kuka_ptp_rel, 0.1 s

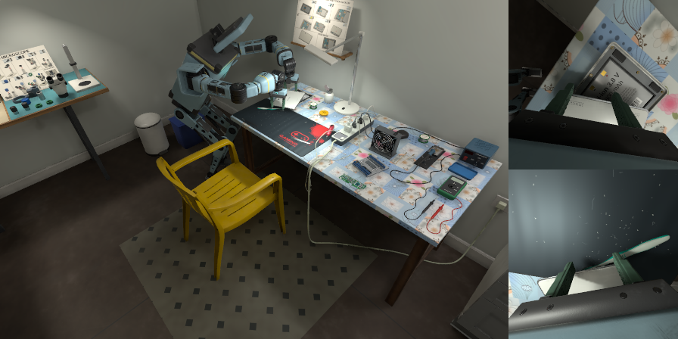R joints 122 18 -88 82 87 -93 -21, 572 -68 48, 0 -4 -100, -100 9 0, 70. L joints 132 27 -103 83 89 -92 -39, 595 190 51, 1 22 -97, 100 -8 0, 70. Torso joints 279. Base. Camera 1072 -1734 1035, -29 69 -66, 94 34 -6

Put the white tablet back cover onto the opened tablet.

R: PTP_REL {A1 -0.25, A2 -0.70, A3 -0.02, A4 0.74, A5 -0.27, A6 -0.07, A7 4.17}
R: GRIP(70.0)
L: PTP_REL {A1 -0.29, A2 0.34, A3 0.01, A4 -0.67, A5 -0.58, A6 0.51, A7 -3.88}
